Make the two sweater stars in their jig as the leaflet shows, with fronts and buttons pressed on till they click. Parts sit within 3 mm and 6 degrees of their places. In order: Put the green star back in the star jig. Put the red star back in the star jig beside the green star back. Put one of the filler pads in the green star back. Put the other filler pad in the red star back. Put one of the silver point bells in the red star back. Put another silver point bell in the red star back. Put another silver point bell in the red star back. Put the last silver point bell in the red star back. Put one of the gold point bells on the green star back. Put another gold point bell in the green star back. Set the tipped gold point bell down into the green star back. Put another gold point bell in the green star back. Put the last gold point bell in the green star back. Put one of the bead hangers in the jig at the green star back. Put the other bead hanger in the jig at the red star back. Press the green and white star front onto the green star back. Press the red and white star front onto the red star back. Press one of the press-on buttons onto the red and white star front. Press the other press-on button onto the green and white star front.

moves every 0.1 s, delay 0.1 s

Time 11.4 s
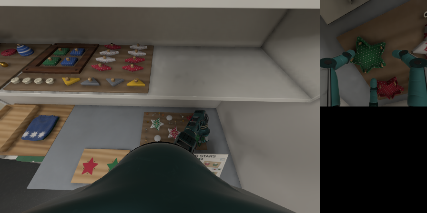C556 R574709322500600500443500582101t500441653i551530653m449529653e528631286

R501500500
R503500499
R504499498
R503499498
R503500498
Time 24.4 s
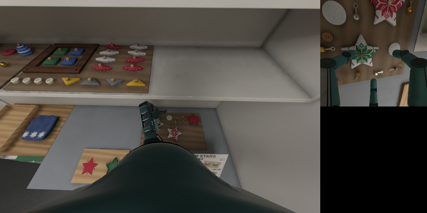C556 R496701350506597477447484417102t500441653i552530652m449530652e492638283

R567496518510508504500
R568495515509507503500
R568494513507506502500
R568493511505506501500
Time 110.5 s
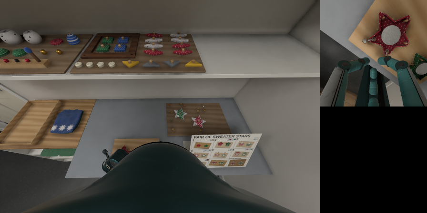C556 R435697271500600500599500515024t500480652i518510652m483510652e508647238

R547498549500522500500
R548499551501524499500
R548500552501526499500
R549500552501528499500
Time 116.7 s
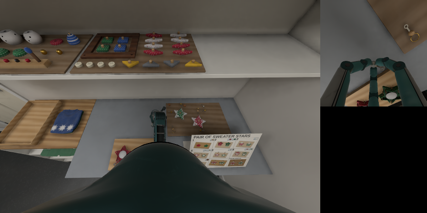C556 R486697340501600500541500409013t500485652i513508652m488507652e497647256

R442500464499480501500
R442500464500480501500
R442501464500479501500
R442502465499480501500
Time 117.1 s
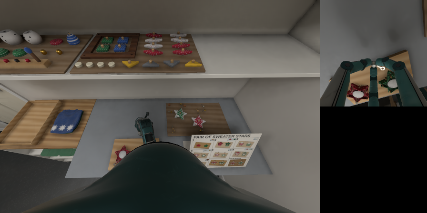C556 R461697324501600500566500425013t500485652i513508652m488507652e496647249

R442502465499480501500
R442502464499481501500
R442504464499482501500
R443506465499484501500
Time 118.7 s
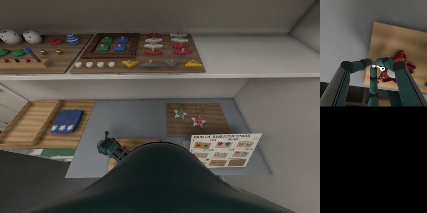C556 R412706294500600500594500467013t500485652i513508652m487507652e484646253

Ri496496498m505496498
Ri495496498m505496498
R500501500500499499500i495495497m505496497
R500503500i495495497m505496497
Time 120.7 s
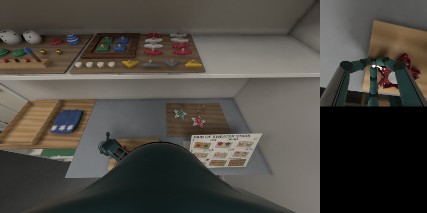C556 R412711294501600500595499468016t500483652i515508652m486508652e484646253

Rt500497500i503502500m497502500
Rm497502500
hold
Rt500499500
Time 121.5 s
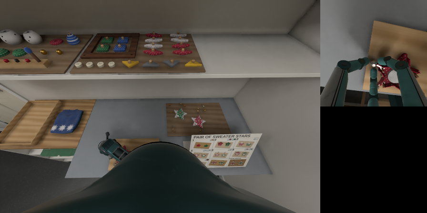C556 R412709294501600500595499468024t500480652i518510652m482510652e484646253

R500473499500496500500
R497458496500488500500
R494446491500480500500
R486450480500475500500
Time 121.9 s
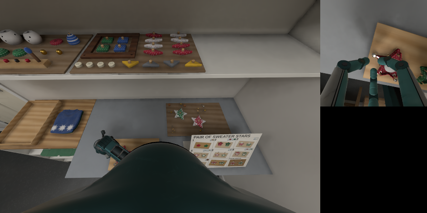C556 R410692292500600500599500484024t500480652i518510652m482510652e483646254

R478462469499474499500
R474480464499477499500
R475494465499481500500
R481502472499487500500
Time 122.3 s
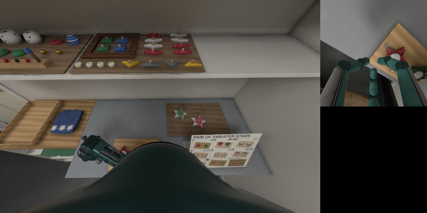C556 R401682278500600500598500518024t500480652i518510652m482510652e475644255

R488504482500493500500
R494503491500497501500
R498503496499498501500
R500502499499499500500
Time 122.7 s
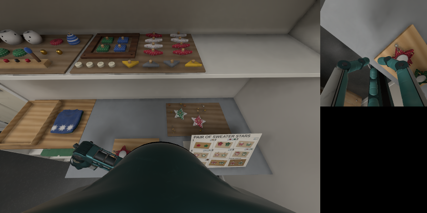C556 R397684273500600500597500525024t500480652i518510652m482510652e474643254

hold
hold
hold
B499500498
B496500490
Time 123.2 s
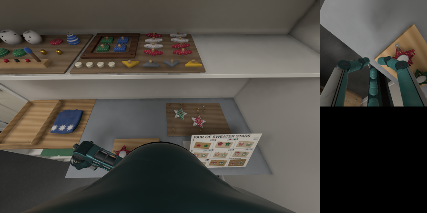C556 R397684273500600500597500525024t500480652i518510652m482510652e473643254

B491500478
B487500465
R501499499 B483501455
B479501445
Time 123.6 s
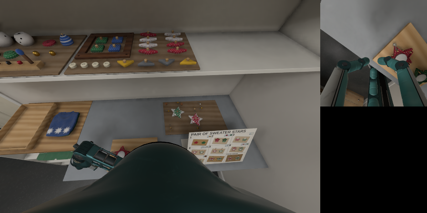C556 R397684272500600500597500525024t500480652i518510652m482510652e474643253

B475501438
R500500500 B473502431
B471502424
B469502421
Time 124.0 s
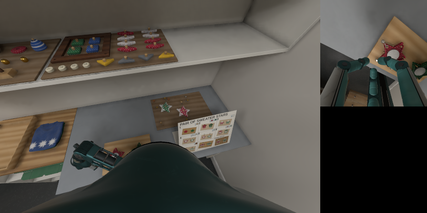C556 R397684273500600500597500525024t500480652i518510652m482510652e474643253

R500500500 B468502421
B468503420
R500500500500501500500 B469503421
B471502426
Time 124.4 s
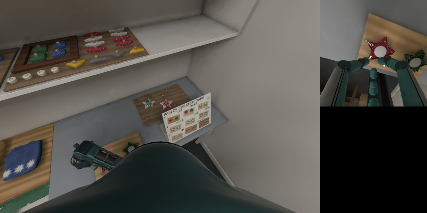C556 R397684273500600500597500525024t500480652i518510652m482510652e473643254

B473502432
B475502437
R499500500 B478502445
B482501455
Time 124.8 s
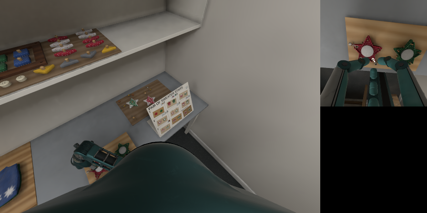C556 R397684273500600500597500524024t500480652i518510652m482510652e474643254

B486501466
B491501477
R499500501500499500500 B495501488
R499500500 B502501494
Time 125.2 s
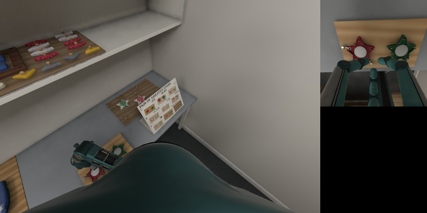C556 R397684273500600500597500524024t500480652i518510652m482510652e473643255

B512501489
B524500477
R501501504 B535499462
B545499452
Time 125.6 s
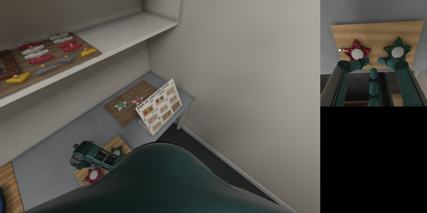C555 R397684274500600500597500525024t500480652i518510652m482510652e474643256

B554498446
R501500503 B560497439
B564496433
B566496432
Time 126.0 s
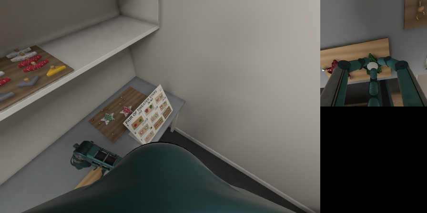C556 R398684273500600500597500525024t500480652i518510652m482510652e475643258

B566496434
B564496436
B559496441
B552497448
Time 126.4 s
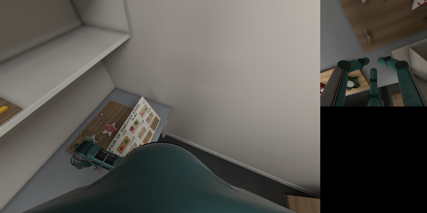C556 R397684273500600499597500525024t500480652i518510652m482510652e474643253

B544497458
B533498468
B522499480
R500500496 B510499492
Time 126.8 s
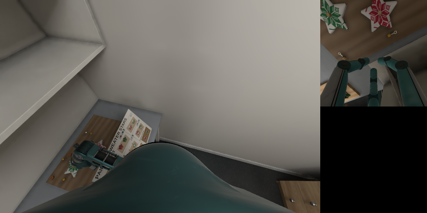C556 R397684272500600499597500525024t500480652i518510652m482510652e473643254

R499500495 B503499502
R499499496 B502499510
B503499518
B505499526
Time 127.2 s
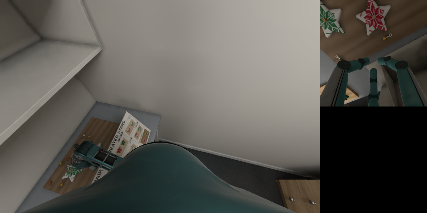C555 R397684273500600500597500525024t500480652i518510652m482510652e473643255

R500501502 B507499534
B509499541
B510499548
B512500555
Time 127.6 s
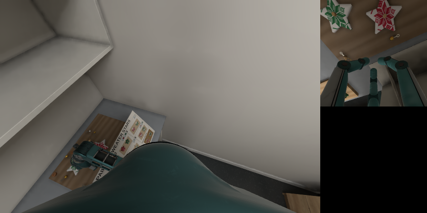C556 R397684272500600500597500525024t500480652i518510652m482510652e473643254

B513500562
R500500500 B514500567
B515500572
B516500577
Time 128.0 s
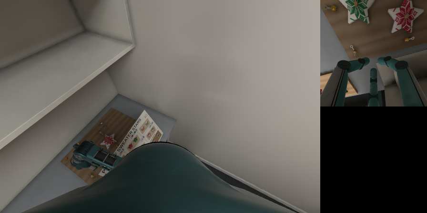C556 R397684272500600500597500525024t500480652i518510652m482510652e473643254

B517500582
R499500499 B518501585
B519501589
B519501589
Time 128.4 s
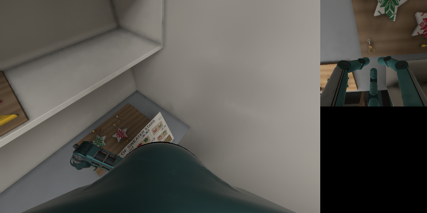C556 R397684272500600500597500525024t500480652i518510652m482510652e473643254

B519501590
B519501591
B518501590
B518501588
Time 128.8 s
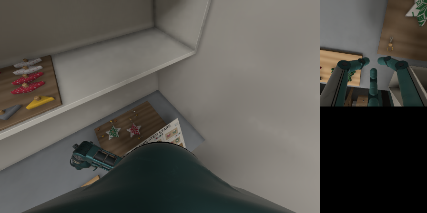C556 R397684272500600500597500525024t500480652i518510652m482510652e472643254

B518501586
B517501582
B516501579
B516501573
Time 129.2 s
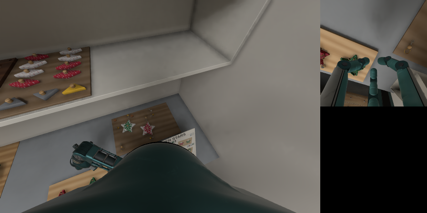C556 R397684272500600500597500525024t500480652i518510652m482510652e473643254

B515501568
B513501562
B512501555
R501500500 B510501547
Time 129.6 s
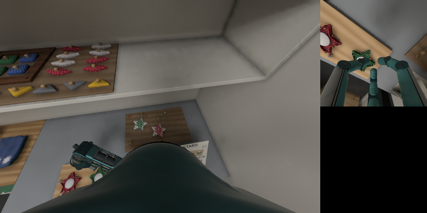C556 R397684272500600500597500525024t500480652i518510652m482510652e473643254

B509500540
B507500532
R500499500 B506500524
B503500516
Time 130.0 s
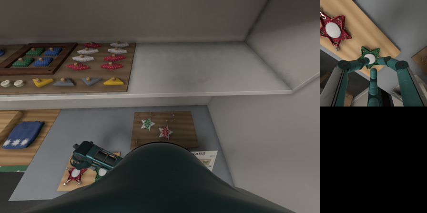C556 R397684272500600500597500525024t500480652i518510652m482510652e473643254

R500499501
hold
hold
hold
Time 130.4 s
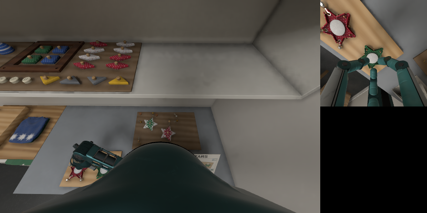C556 R397684273500600500597500525024t500480652i518510652m482510652e473643254

hold
hold
hold
hold
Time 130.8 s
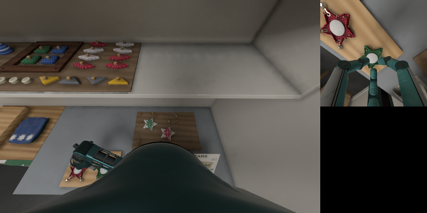C556 R397684273500600500597500525024t500480652i518510652m482510652e473643254

R500502508502496501500
R500505519506491502500
R499509534511484504500
R498512545517478505500
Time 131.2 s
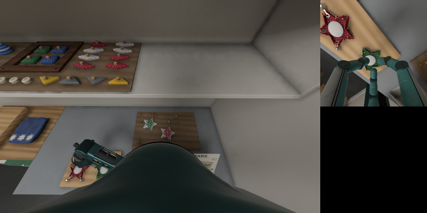C556 R397685278498600506594500534024t500480652i518510652m482510652e473643256

R498515551522475504500
R498516551527474502500
R498517550531473499500
R499517549533473495500
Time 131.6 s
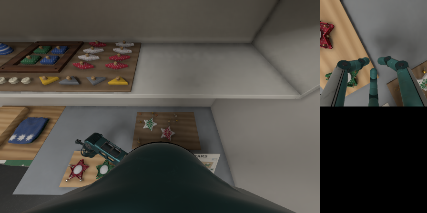C556 R396691301486592536576486564024t500480652i518510652m482510652e474643258

R499516549533472490500
R499515549532471486500
R501515549529469482500
R504514549525468479500
